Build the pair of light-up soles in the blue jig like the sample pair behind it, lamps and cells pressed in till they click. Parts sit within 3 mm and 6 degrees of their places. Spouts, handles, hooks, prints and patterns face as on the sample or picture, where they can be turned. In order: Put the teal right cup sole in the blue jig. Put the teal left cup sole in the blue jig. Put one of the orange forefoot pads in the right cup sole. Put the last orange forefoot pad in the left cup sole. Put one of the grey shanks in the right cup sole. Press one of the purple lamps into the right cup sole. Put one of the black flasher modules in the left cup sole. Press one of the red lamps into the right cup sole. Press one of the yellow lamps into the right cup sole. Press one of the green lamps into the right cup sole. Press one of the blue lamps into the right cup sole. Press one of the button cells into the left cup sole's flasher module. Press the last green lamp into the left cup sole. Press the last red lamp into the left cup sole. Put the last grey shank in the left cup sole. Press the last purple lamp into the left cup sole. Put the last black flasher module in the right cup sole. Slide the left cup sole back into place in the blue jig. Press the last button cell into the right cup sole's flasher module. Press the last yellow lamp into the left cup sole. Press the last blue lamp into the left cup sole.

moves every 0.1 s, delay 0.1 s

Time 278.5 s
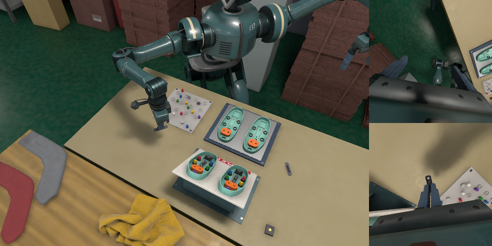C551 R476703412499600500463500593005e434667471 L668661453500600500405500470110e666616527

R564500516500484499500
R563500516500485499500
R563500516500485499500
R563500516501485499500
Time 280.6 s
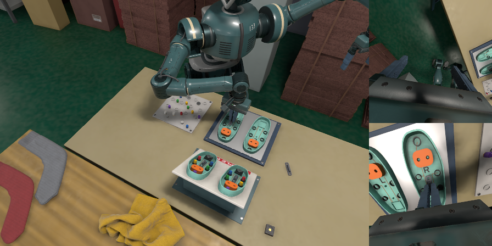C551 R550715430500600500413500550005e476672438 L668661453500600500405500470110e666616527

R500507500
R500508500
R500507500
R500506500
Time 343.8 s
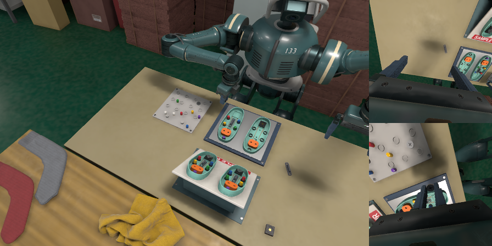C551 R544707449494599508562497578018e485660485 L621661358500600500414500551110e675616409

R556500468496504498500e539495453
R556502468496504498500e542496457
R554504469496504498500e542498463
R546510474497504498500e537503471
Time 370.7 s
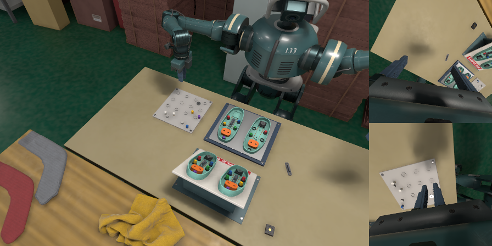C551 R494698479500600500550500587015e480664550 L650656357483598492402483502110e698622420

L525510505504482512500e528526512
L520513505505482512500e526530510
L514516506506483512500e523533507
L507519506507485513500e519537504
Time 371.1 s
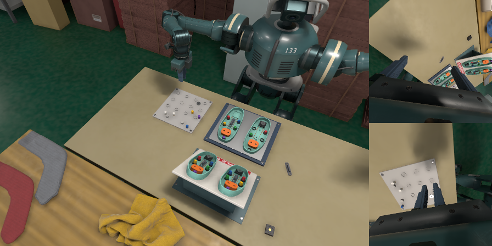C551 R494698479500600500550500587015e480664550 L659661359468594491409467475110e710633425

L499519506508487514500
L490519505509488513500
L483518505509490512500e505537492
L477520505510493511500e501539488
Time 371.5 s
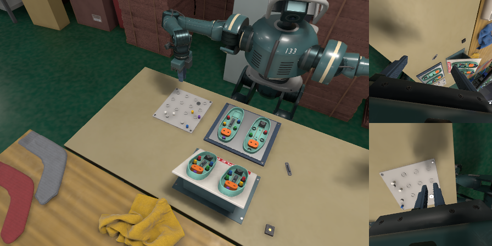C551 R494698479500600500550500586015e480664549 L658668361452587494423455455110e717649426

L474523504509498508500e495536483
L473529502508501504500e490532481
L472533502507505501500
L470533502506507498500e481531475
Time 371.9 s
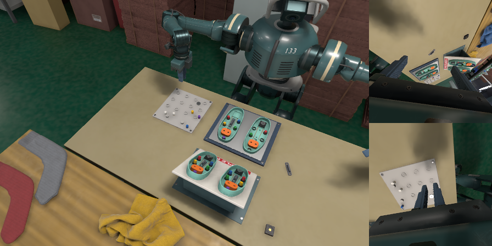C551 R494698479500600500550500587015e480664550 L647679363443582504429454447110e715663420

L467530503504509496500e482512478
L465525505502510494500e482502480
L464522507501510493500e479502478
L465519507500510492500e477500478
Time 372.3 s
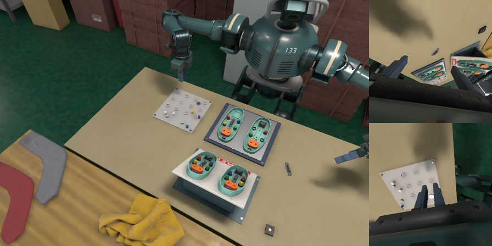C551 R494698479500600500550500586015e480664550 L633691364450585515420461455110e707672410

L467515507498511492500e475499478
L469513507497511491500e474497479
L472510507495510490500e476493482
L475507507494509490500e477490484
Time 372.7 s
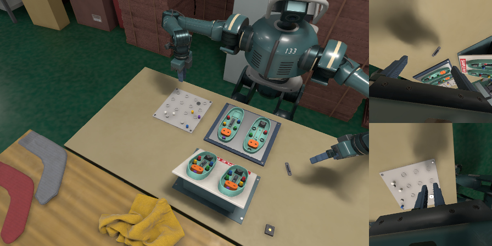C551 R494698479500600500550500587015e480664549 L619697367464591520410471469110e697672401

L478505505494509490500e477487485
L482504504494508490500e479485487
Re501498501 L485502502493507490500e480484490
L488501502493506491500e482483492
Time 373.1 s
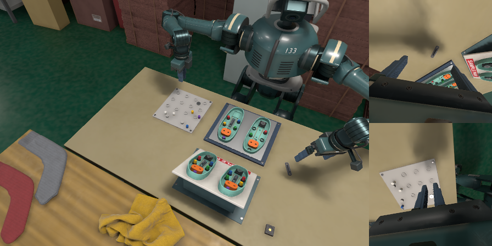C551 R494698479500600500550500587015e480664550 L610699369480597515403483482110e687667394

L490500501493505492500e485484494
L493499500494504492500e486486495
L495499499494504493500e487486496
L496499499495503494500e489488497
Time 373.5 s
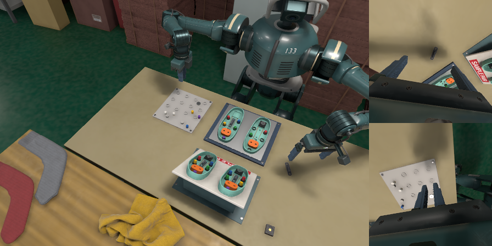C551 R494698479500600500550500586015e480664550 L606699370493600506401494491110e680660392

L497498499496502496500e492492498
L499499499497501497500
L499500499498501498500
hold
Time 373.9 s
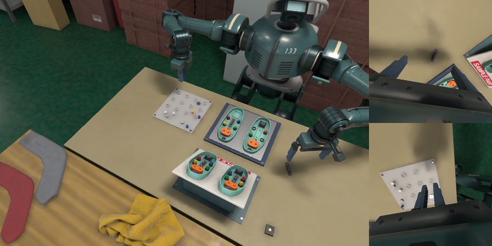C551 R494698479500600500550500587015e480664550 L605698369499600501400499494110e677656391

hold
hold
L498504502500501500460
L496510504500501500460
L492519507500502499460e495502498
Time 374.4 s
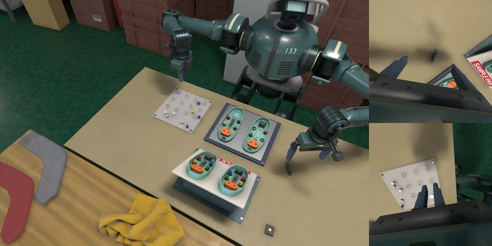C551 R494698479500600500550500587015e480664550 L605699369500600500400500494108e676656390

L489526508500503499460
L490527507500504500460
L494525505500503500460
L497518503500502500460
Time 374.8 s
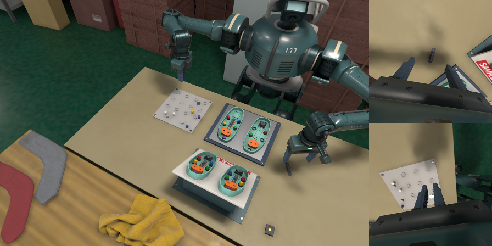C551 R494698479500600500550500587015e480664550 L601708372501600500400501498072e674659389

L498512502500501500460
L500506500500500500465
hold
L500501499
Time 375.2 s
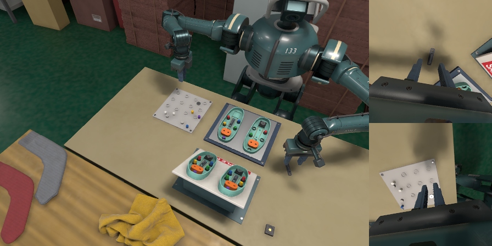C551 R494698479500600500550500587015e480664550 L600714373501600500400501500036e674661389

hold
L500500500
hold
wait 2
L500507500
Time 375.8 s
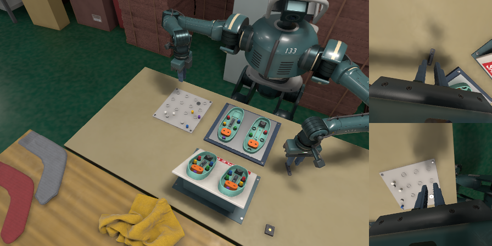C551 R494698479500600500550500587015e480664550 L600714373501600500400501500019e674661389

L499515500499500501500
L500521501
L500520501
L500516500
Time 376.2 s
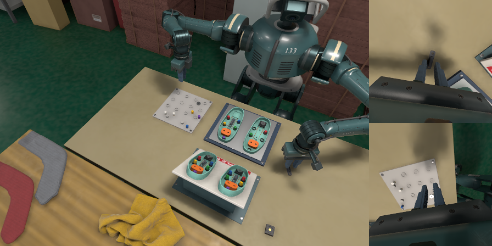C551 R494698479500600500550500587015e480664550 L600720373500600499400500500019e674663389

L499510500
L500505500
hold
hold
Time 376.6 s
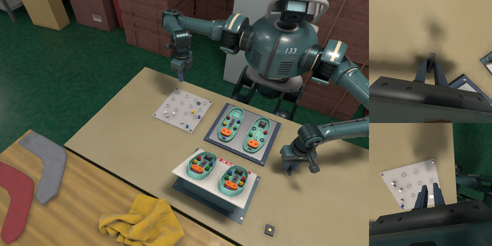C551 R494698479500600500550500587015e480664550 L600724373500600499400500500019e674665389

L500500500501501500481
hold
L500500500500500500500
hold
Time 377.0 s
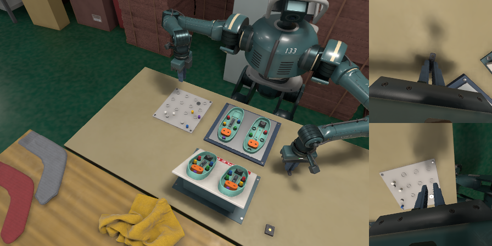C551 R494698479500600500550500587015e480664550 L600724373500600500400500501006e674665389

hold
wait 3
L500494500
L499486501500501500500
L496474506500504500500e499488500
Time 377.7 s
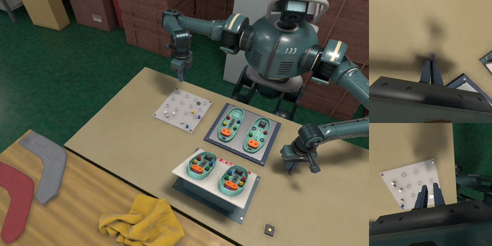C551 R494698479500600500550500587015e480664550 L600723373500600500400500501005e674665389

L492467515500508500500e494485499
L484470530500512500500e489485498
L476480542500515500500
L472490550500516499500
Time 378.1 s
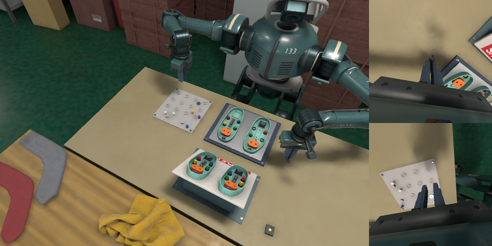C551 R494698479500600500550500587015e480664550 L595711382499600499401500514005e672660389

L472496552500516499500
L472501551501516500500
L473504548501515500500
L478507540501513500500
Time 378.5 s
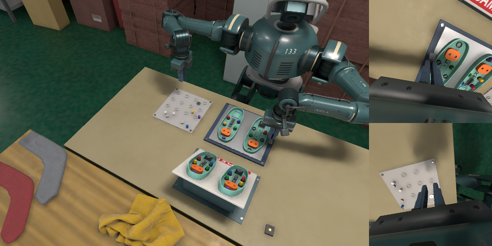C551 R494698479500600500550500587015e480664549 L583710403500600500407500536005e659658386

L483509531500510500500e475499499
L490511518500506501500
L496511508500503501500
L499509501
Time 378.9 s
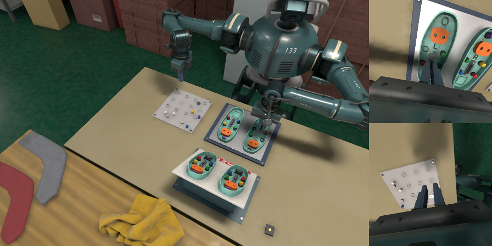C551 R494698479500600500550500587015e480663550 L577713414500600499412500547005e647658386

hold
L500502499
hold
hold
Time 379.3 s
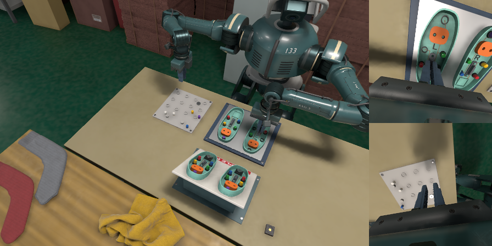C551 R494698479500600500550500587015e480664550 L577715414500600500412500548005e647659386

hold
L500500500
L499502500
L499504501
L498506501500501500500
L499507501
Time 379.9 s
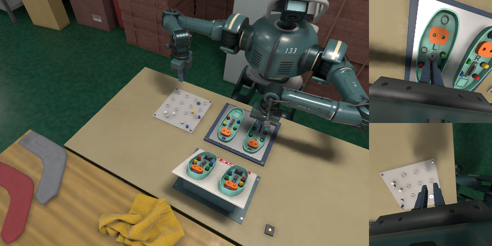C551 R494698479500600500550500587015e480664550 L577716414500600500412500548005e647660386

L499508500
L500508500
L500507500
L500506500
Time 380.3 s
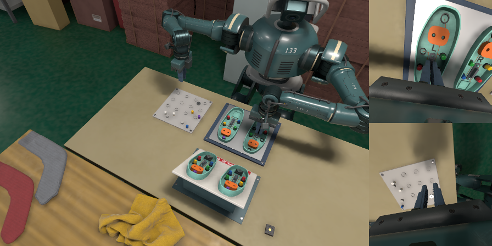C551 R494698479500600500550500587015e480664550 L576719414500600500413500549005e646661386

L500503500
L500502500
hold
hold
L500500500
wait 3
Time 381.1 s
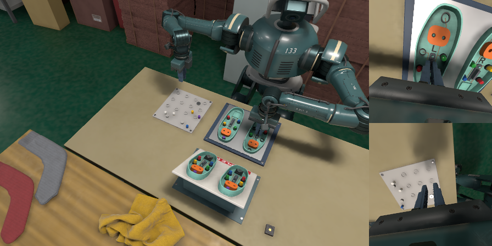C551 R494698479500600500550500587015e480664550 L577720414500600500413500549005e646662386

L500500500500500500510
L500500500500500500508
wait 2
L500498500
L500492500
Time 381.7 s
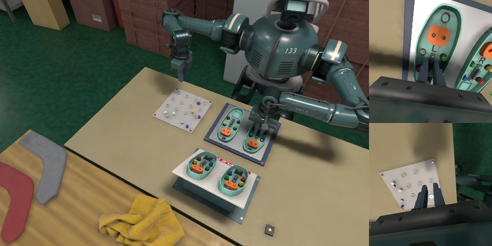C551 R494698479500600500550500587015e480664550 L577720414500600500413500549013e646662386

L500483500
L500471500
L501465500
L500465500
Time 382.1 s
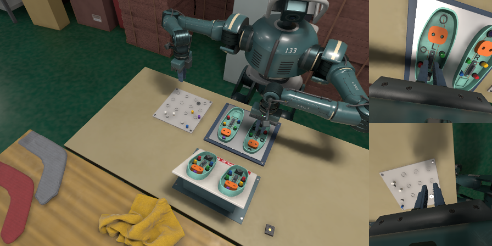C551 R494698479500600500550500587015e480664550 L577714414499600500413500549013e647659386

L500471500
L500479500
L500487501
L500494500
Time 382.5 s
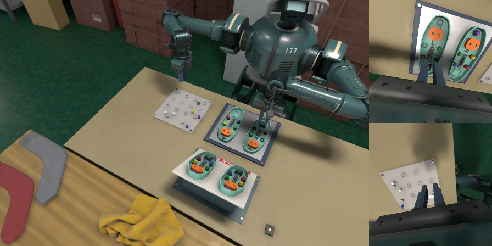C551 R494698479500600500550500587015e480664550 L577701414499600500413500548013e647653387

L500497500
hold
hold
hold
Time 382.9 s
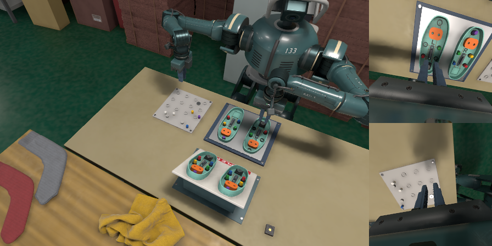C551 R494698479500600500550500587015e480664550 L577699414499600500413500549013e647652387

B500500497
B500500487
B500500471
B501500455
B501500441
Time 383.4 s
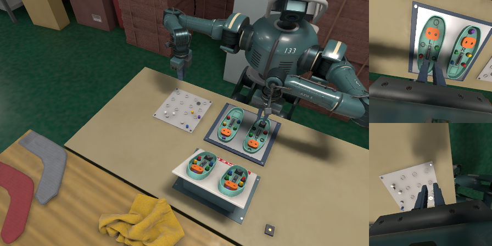C551 R494698483500600500553500585015e482664554 L573700416499600500414500552013e642652386

B501500432
B500500428
B501499429
B501499435
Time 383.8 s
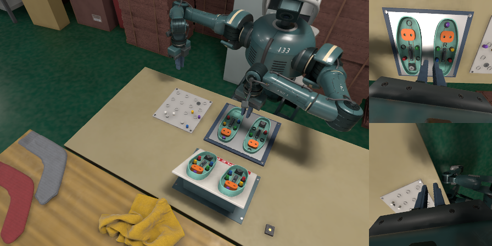C551 R492698504500600500568500573015e494664577 L558700423500600500425500567013e620652381

B501500446
B500500460
B500500477
hold
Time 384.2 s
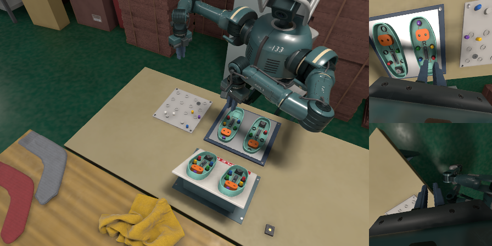C551 R493698523500600500579500561015e507664594 L545700433500600500437500578013e599652381

hold
hold
hold
hold
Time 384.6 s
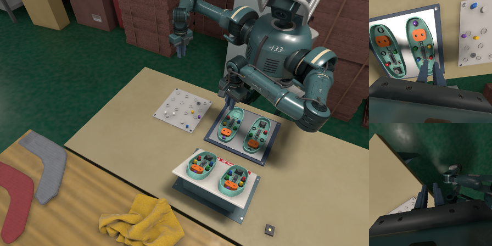C551 R493698525500600500580500560015e508664595 L544700433499600500438500579013e598652381

L494502501500499500507
L486504503500498500500
L473508506500497500500
L461512509500496500500
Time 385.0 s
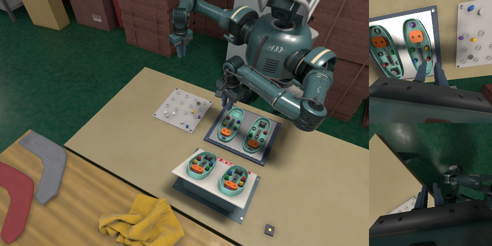C551 R493698525500600500580500560015e508664595 L540701434500600500437500577020e596653382

L452516511500495500500
L449518511500494500500
L455519509500494500500
L466519507500495500500
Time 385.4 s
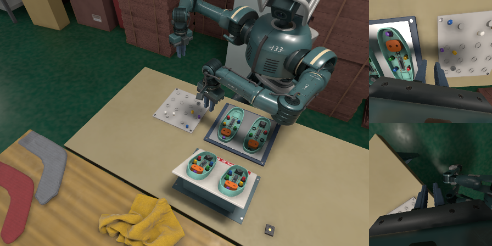C551 R493698525500600500580500560015e508664595 L521707439500600500431500572020e582656391

L481517504
L491514502500499501500
L497509500
L499504500
